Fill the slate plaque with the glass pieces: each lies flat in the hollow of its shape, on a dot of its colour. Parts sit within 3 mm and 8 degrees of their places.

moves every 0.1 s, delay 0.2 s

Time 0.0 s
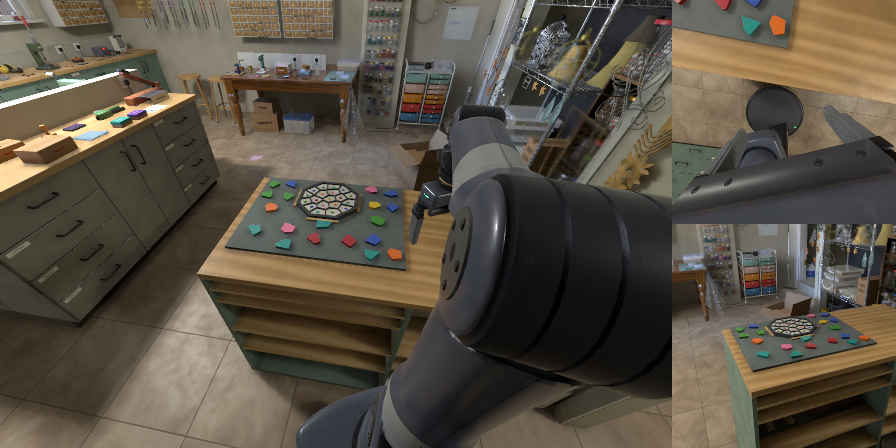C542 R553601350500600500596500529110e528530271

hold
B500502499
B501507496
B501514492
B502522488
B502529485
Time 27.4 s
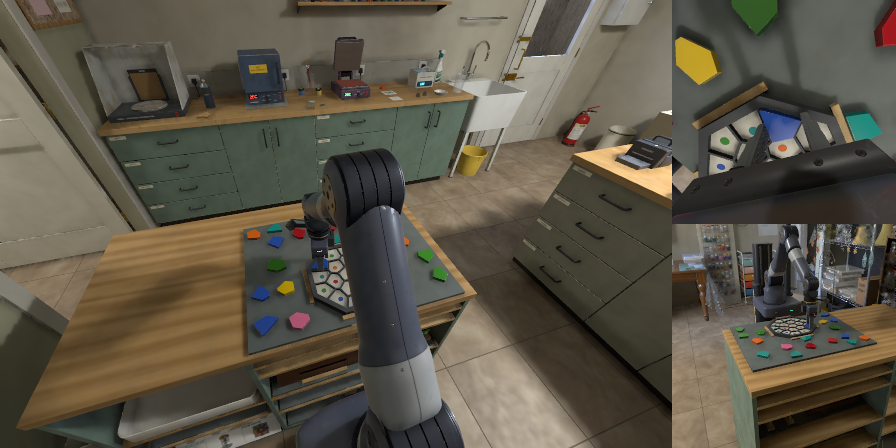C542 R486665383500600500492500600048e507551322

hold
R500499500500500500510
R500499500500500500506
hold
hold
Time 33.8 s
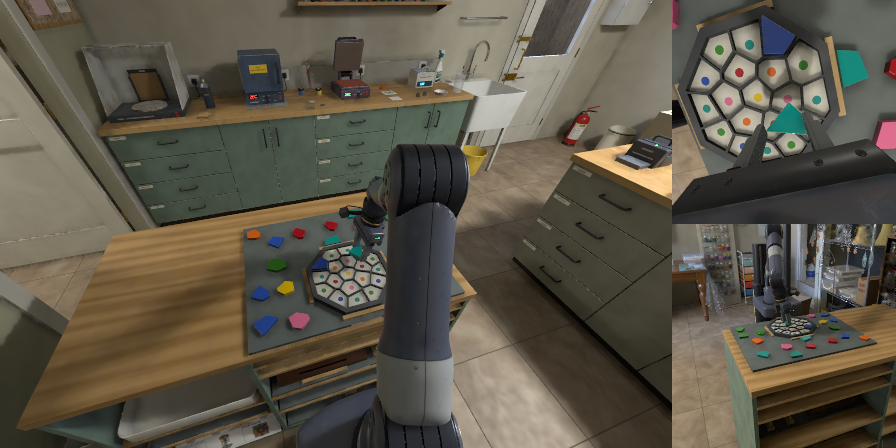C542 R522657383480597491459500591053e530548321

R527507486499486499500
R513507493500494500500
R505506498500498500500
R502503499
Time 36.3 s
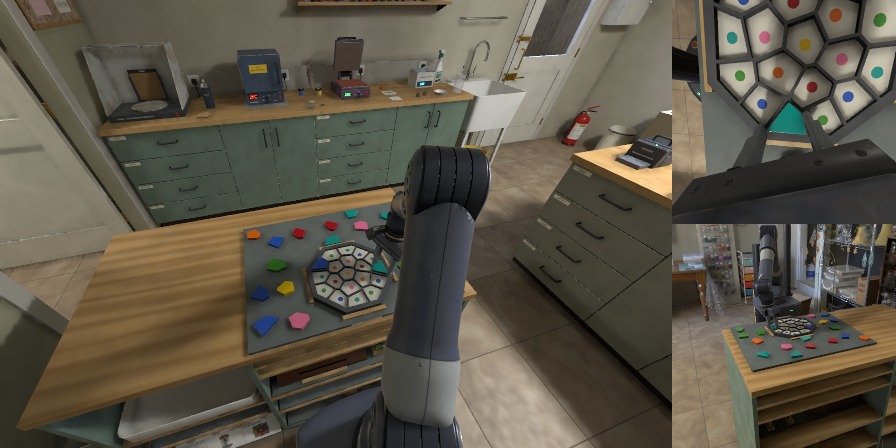C542 R534665377482597486441501580053e535550323

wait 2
R500496499
R501492500500500500508
R503487503501500499500
R506484508501500498500
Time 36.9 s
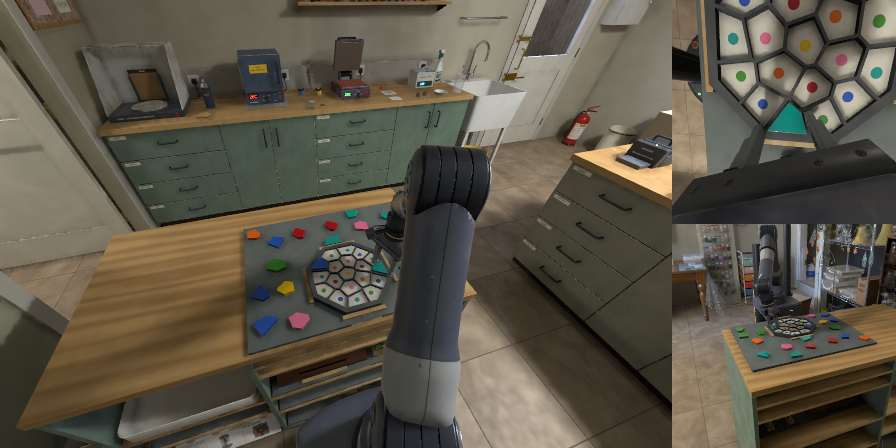C542 R534664377482597486441501580059e535550323

R514486520502499497500
R524490534504498495500
R534496548506498493500
R539500556507498492500
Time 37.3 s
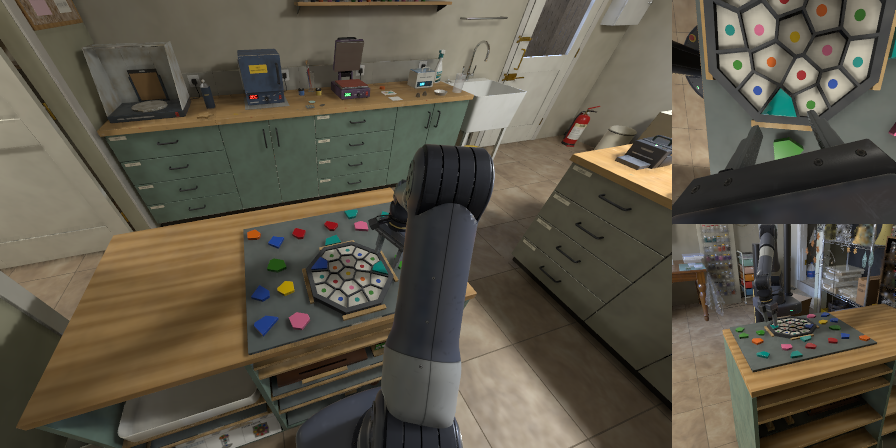C542 R539658383486598489440501580067e536549322

R536504551506498493500
R529506542505498494500
R518507526504498495500
R509506513
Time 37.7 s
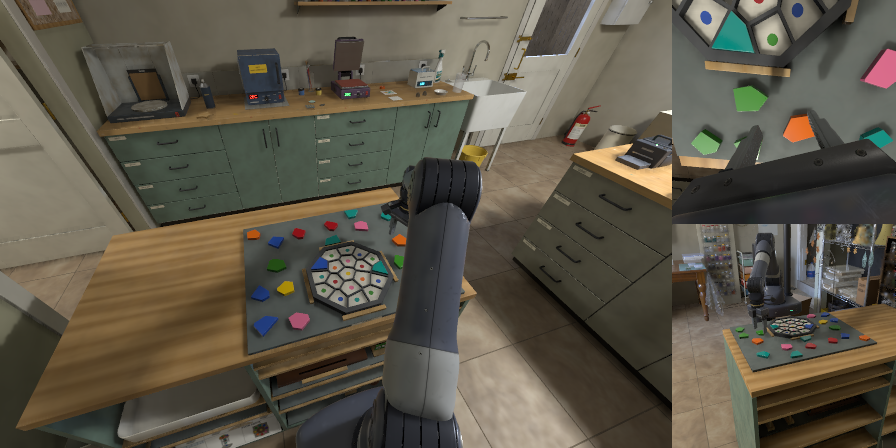C542 R555659408497600497437500578067e541562335

R503504504
R501503501
R500501499
hold
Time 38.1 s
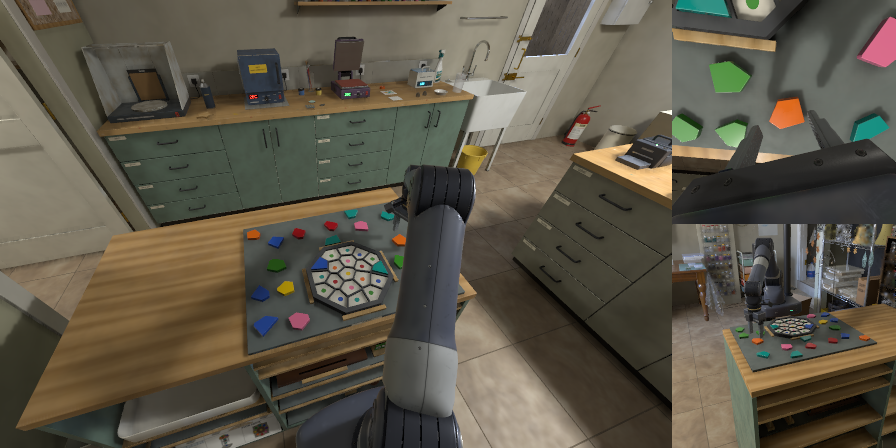C542 R557661411500600499436500577067e542565337

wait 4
R499499499
hold
hold
hold
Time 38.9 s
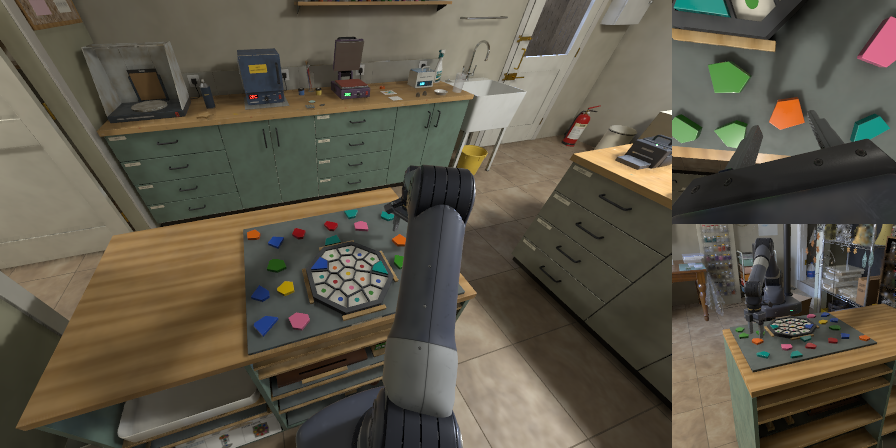C542 R557661411500600499436500577067e542565337

R499504499
R498509499
R498513499
R499513500
R500510500
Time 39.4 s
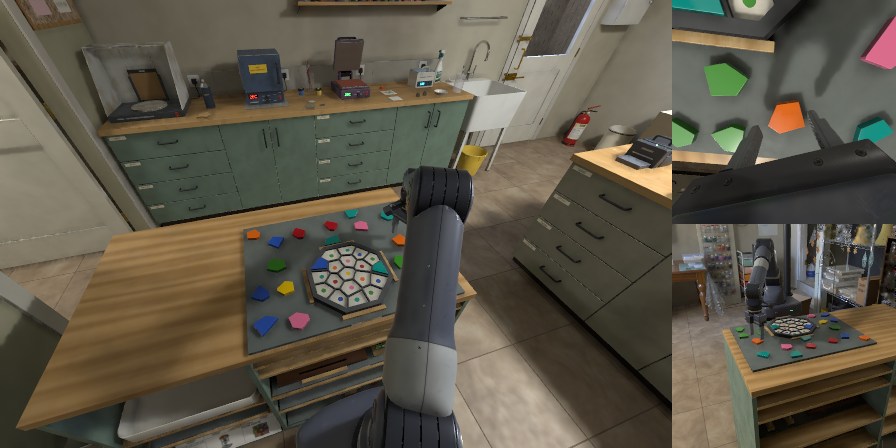C542 R557664411500600499436500577067e542566338

R500506499
hold
R500500499
R500499500501500500485
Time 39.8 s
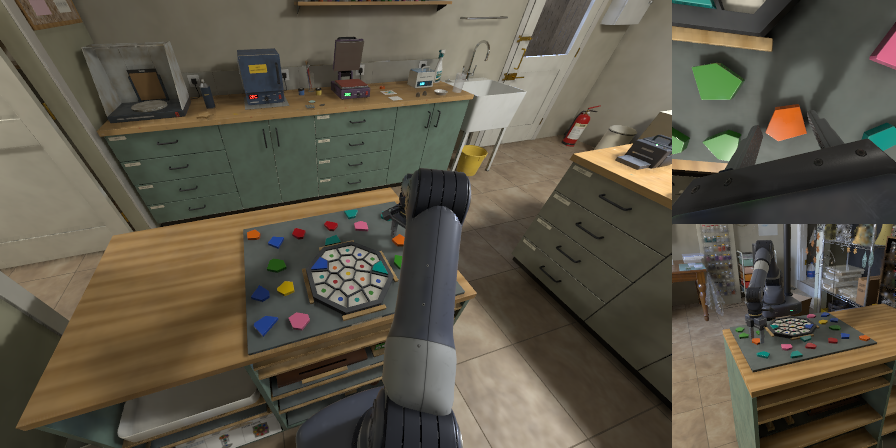C542 R557668411500600499436500577067e542568339

hold
hold
hold
hold
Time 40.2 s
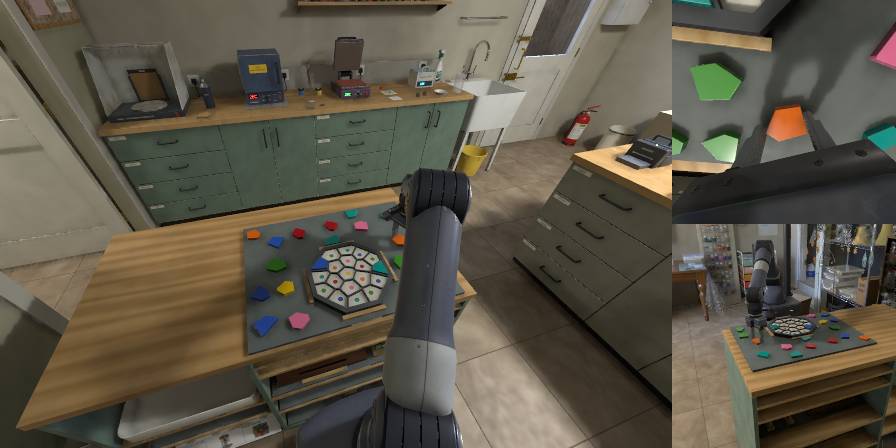C542 R556668411500600500436500577055e542568339

hold
R500493499
R500487498
R498480496500502500500
R495476493500504500500
R487478485500508500500
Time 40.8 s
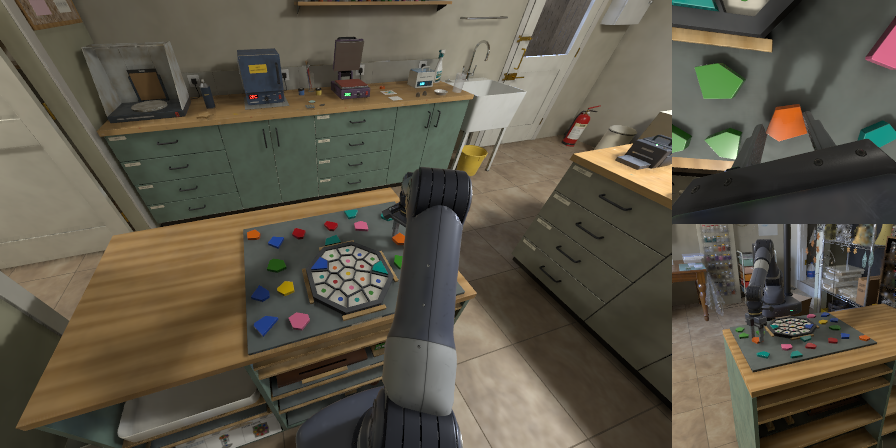C542 R556666411500600500436500577055e542567338

R478484474499513500500
R469491465500519500500
R463496459500523500500
R461498456500524500500
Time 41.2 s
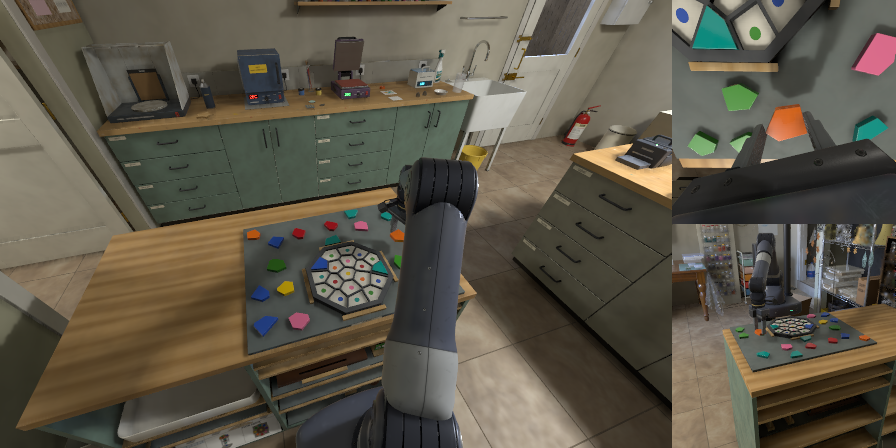C542 R549657403500600500450500586055e536555329

R461499456500524501500
R461500456500525501500
R463502458499524501500
R467504463499520500500
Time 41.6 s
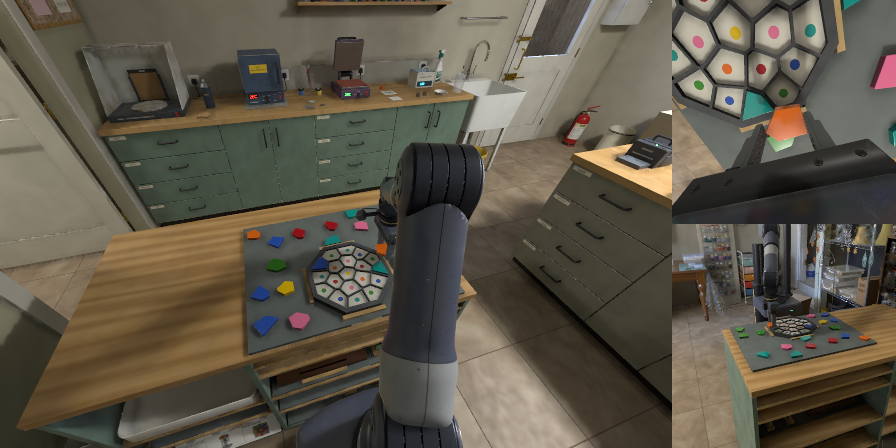C542 R535657387500600501479499598055e530547319

R473506470500517500500
R483507481500511501500
R492507490499505501500
R498505496499502500500
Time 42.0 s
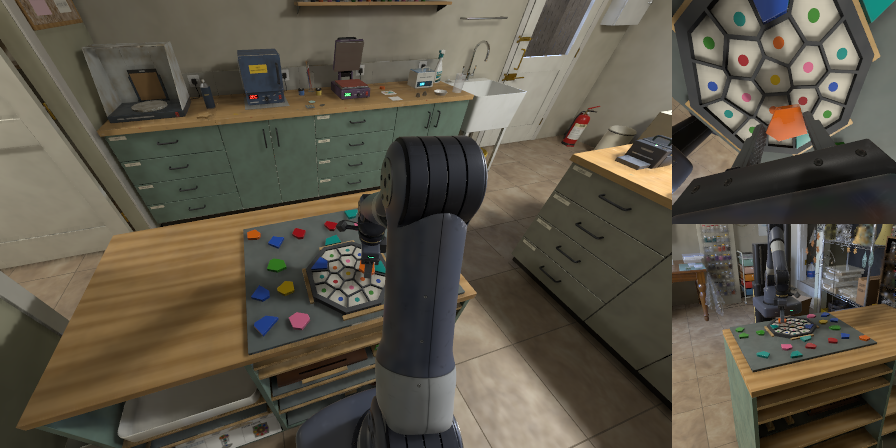C542 R520659370501600501513499599055e524541310

R500503499
R500501500
hold
hold
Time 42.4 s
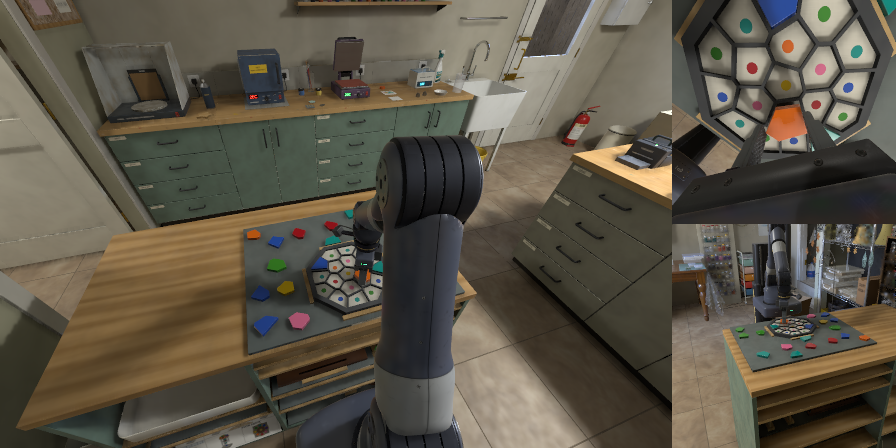C542 R518661368500600500515500599055e523541310

hold
hold
hold
R501500500
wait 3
R501501500501500500500
R501503500501500501500
R501504499
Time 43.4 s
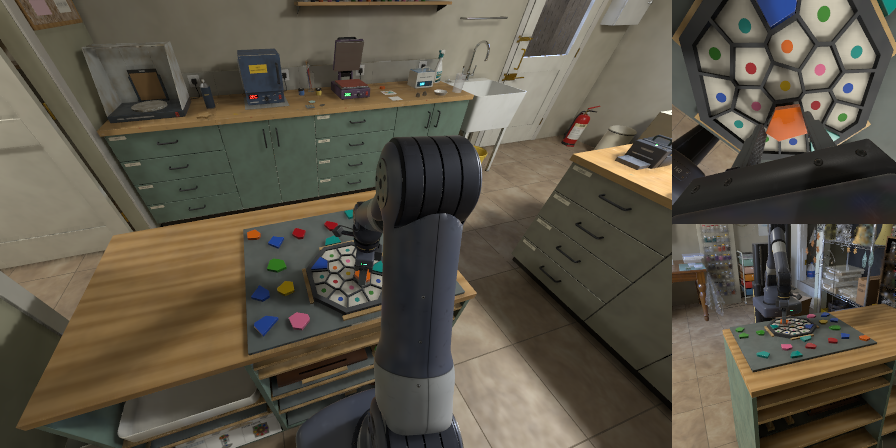C542 R519661368500600500515500599055e523541311

R501504499
R500504500
R500504500
R500504500
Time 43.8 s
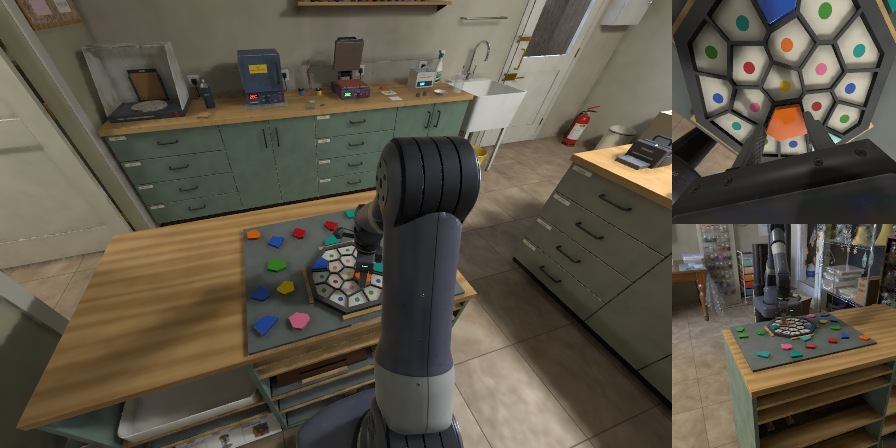C542 R519663368500600501515500599055e524542311

R501503499
hold
hold
hold
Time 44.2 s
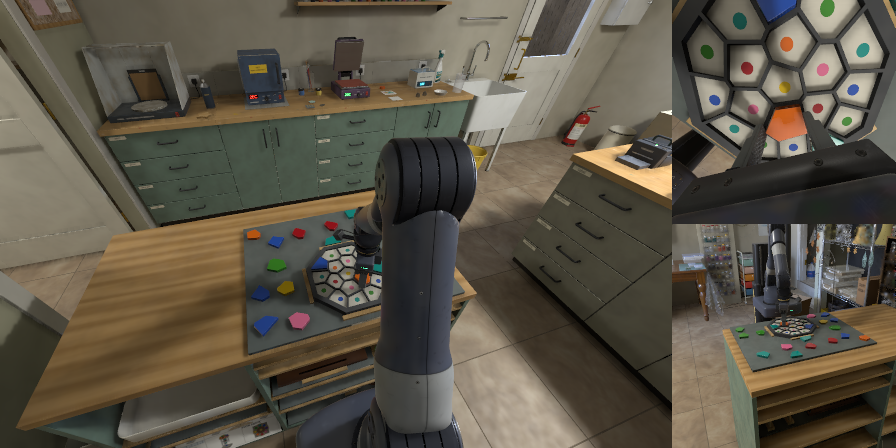C542 R519665368500600501515500599055e523542313

R500500500500500500510
R500500500500500500506
hold
hold
hold
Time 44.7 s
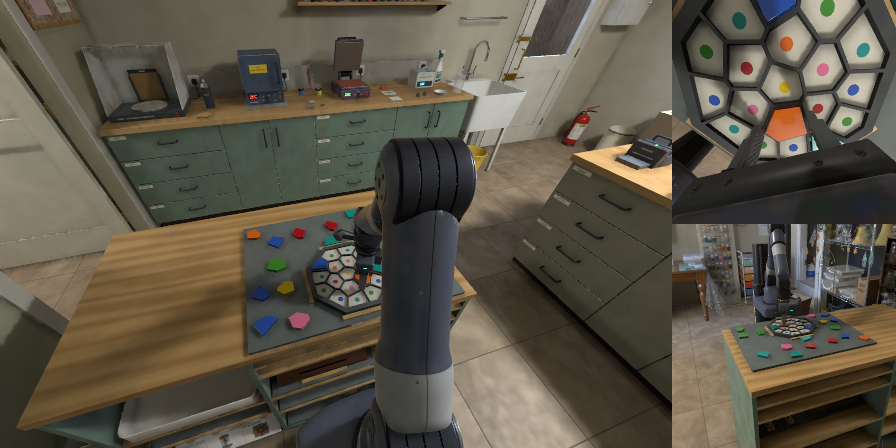C542 R519665369500600501515500599061e523543313

hold
R501496499
R501491499500500500495
R504486499
R509483500500501500500
R522486502500503500500
R536490504500505500500
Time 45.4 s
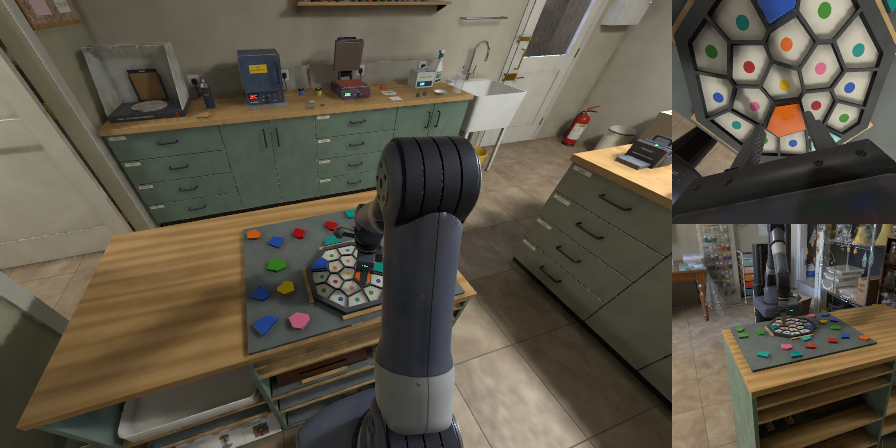C542 R519662368500600501515500599056e524541311

R549495504500506500500
R559498505500507500500
R563499506500508499500
R564500506499508499500
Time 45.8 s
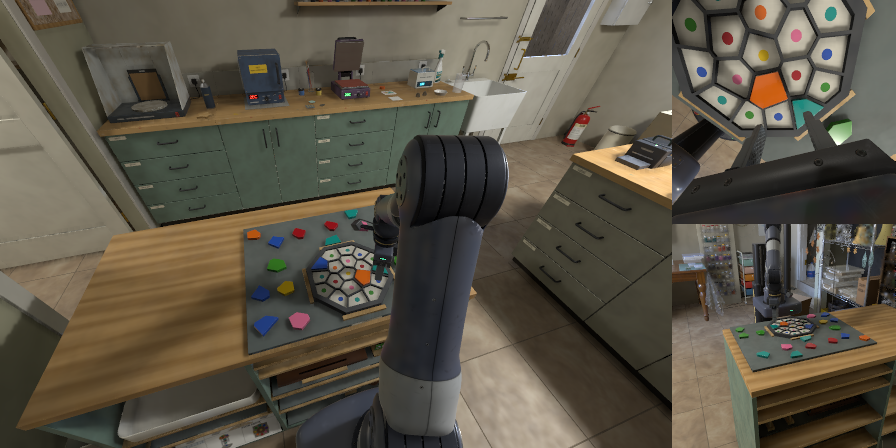C542 R537657370499600501523500597056e533541309

R563501505499508499500
R561502505500508499500
R553504505500507500500
R544506504500506500500
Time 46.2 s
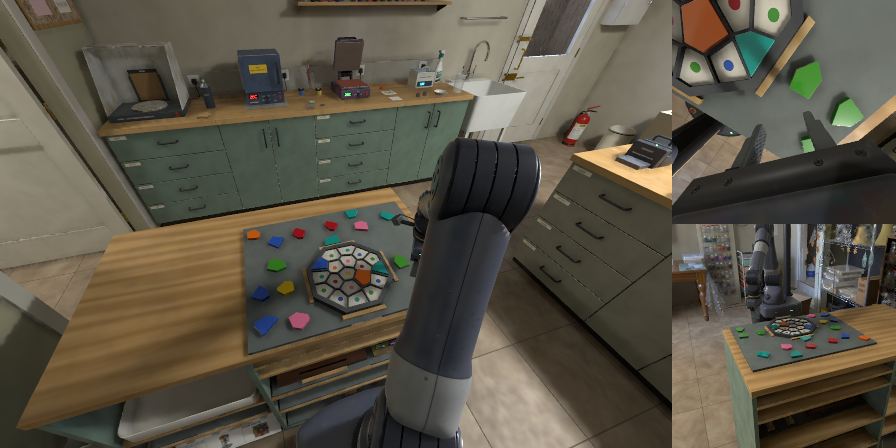C542 R564657373500600500535500594056e544545313

R527507502
R513506500500502499500
R504504500
R501502500
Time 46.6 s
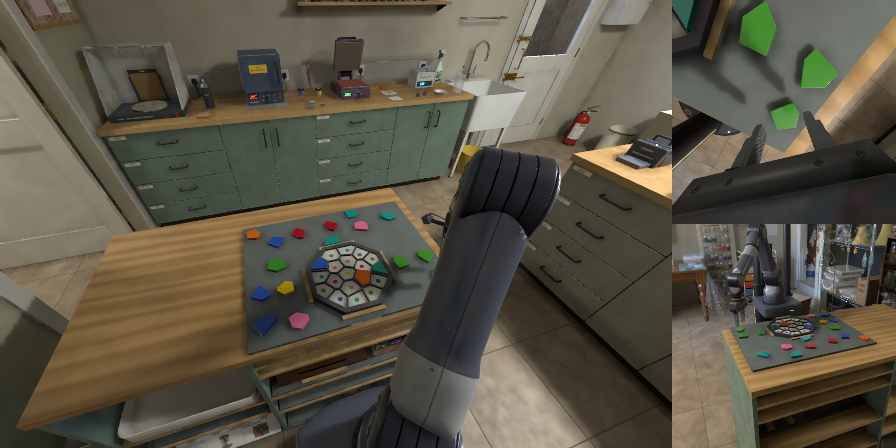C542 R580660375499600500541501591056e551549316

hold
hold
hold
hold
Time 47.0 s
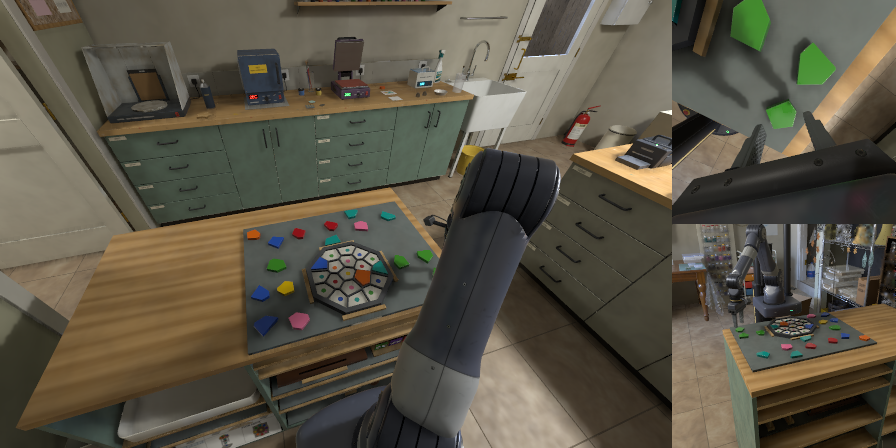C542 R581661375500600500542500591056e551549317

hold
R499500499
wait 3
R499504500500499500500
R499509500
R499513500500499500500
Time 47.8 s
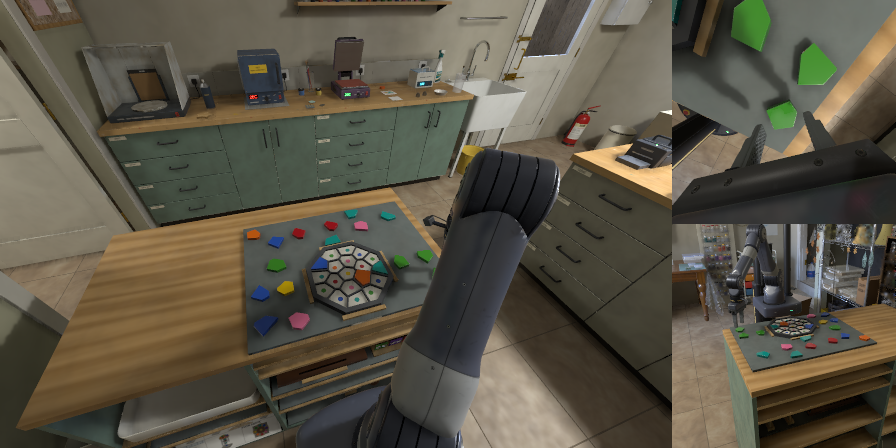C542 R580661375500600500542500591056e551549317

R499514500
R500511500
R500506499
R500502499
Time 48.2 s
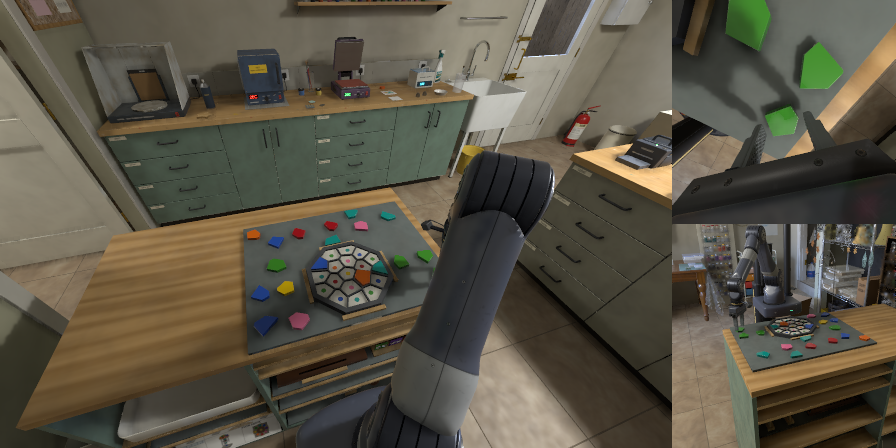C542 R580666375500600500541500591056e552551319

hold
hold
R500499499500500500485
hold
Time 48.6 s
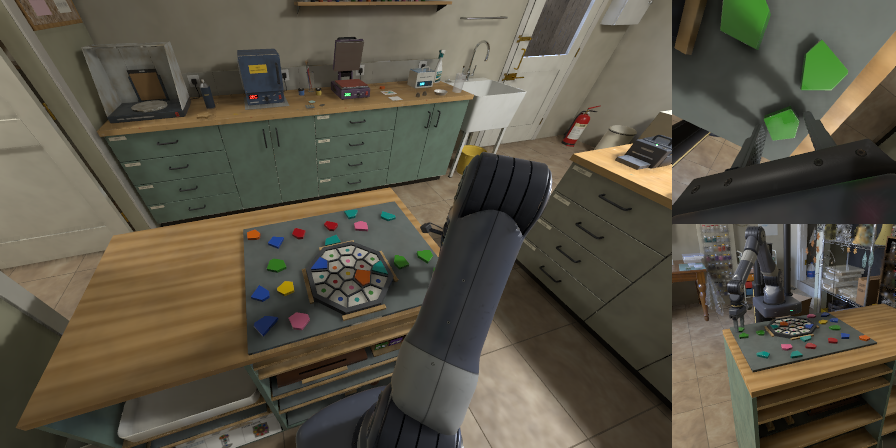C542 R580668375500600500541500591056e553552320

hold
hold
hold
hold
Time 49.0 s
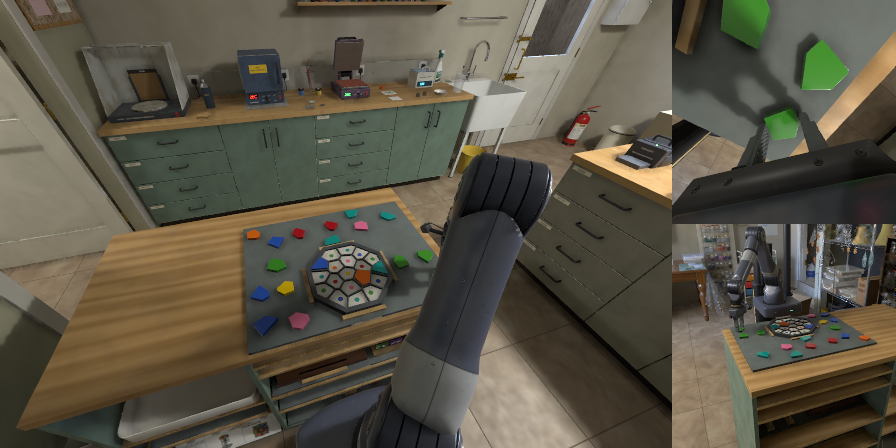C542 R580668375500600500541501591044e553552320

R500494500
R499487500
R496480500
R490476502500502500500
R476478506500505500500
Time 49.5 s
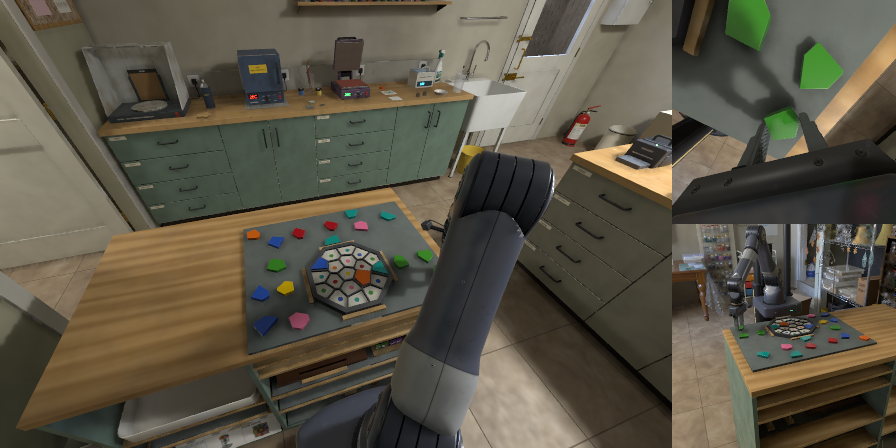C542 R580665375500600500541500591044e552551319

R461484510500508500500
R447492514500510500500
R438498517500512500500
R432501518500513501500
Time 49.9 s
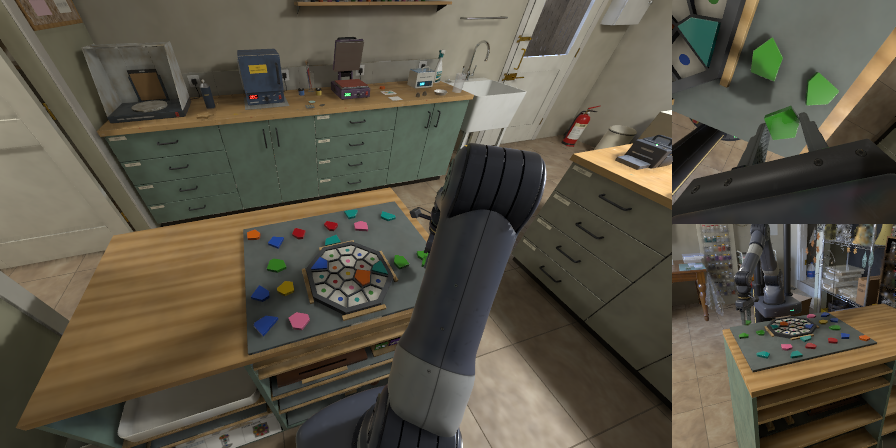C542 R567657379500600500549500587044e546547316

R435503517500513501500
R443504515500512501500
R453506513500510501500
R472507508500506501500
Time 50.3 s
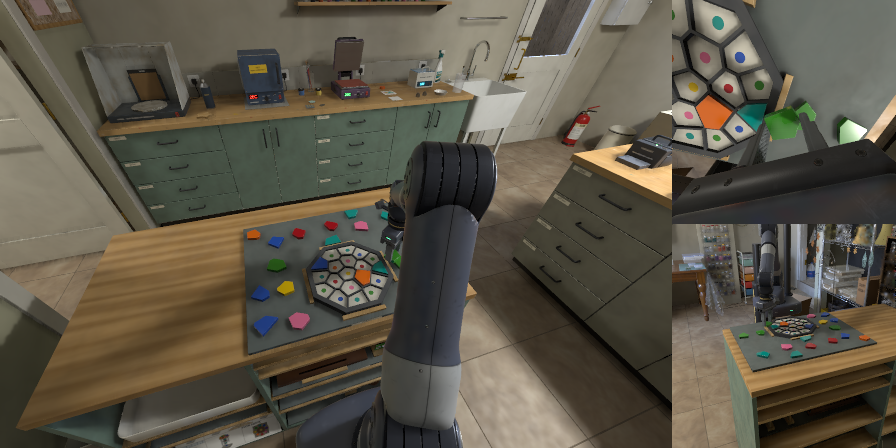C542 R539657386500600499565500576044e534547319

R486507504
R496504501
R499503500
hold
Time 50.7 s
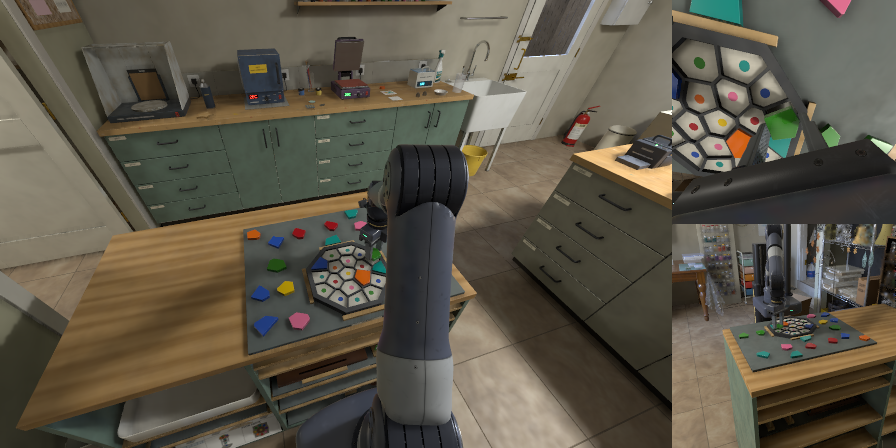C542 R528660389500600499570501571044e528549323

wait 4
R501499499
hold
hold
hold
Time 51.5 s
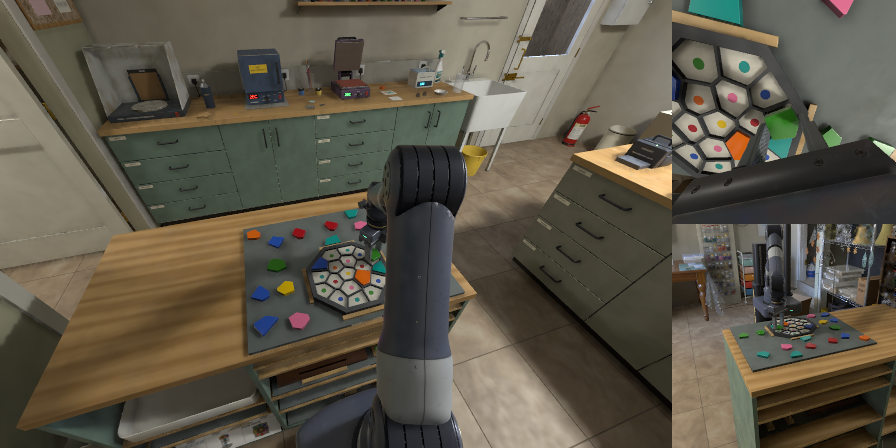C542 R528661389500600499570501571044e528550323

R501502498501501500500
R501504498
R500504499
R500504499
R500504499
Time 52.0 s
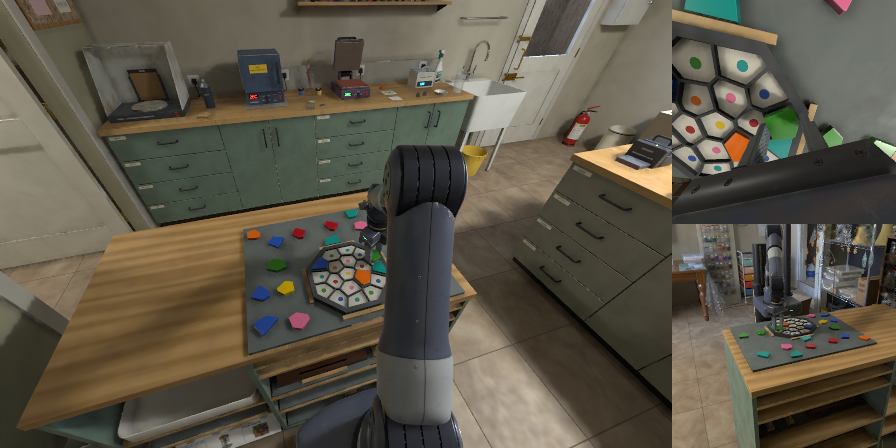C542 R529662389500600500571500571044e528550324

R501504499
R500504499
R500504499
hold
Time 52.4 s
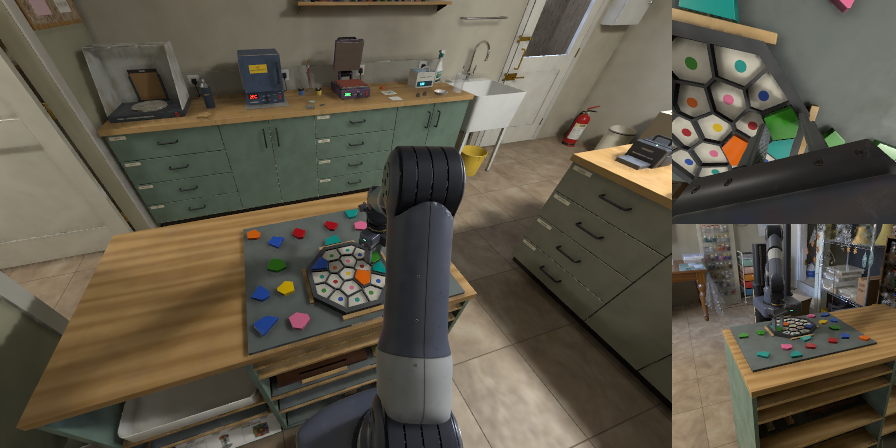C542 R529664389500600500571500571044e528550324

R501500499
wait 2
R501499499500500499510
R501499499500500499506
hold
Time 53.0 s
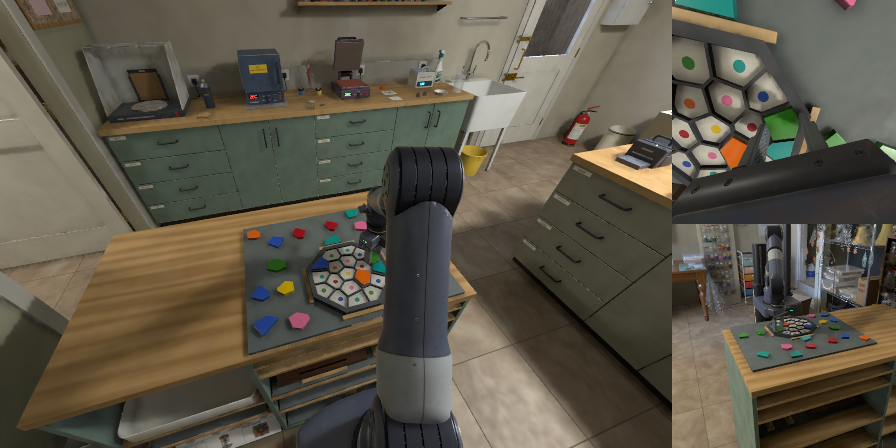C542 R528665389499600500571500571044e528551325

R500500499
hold
hold
hold
R500495499
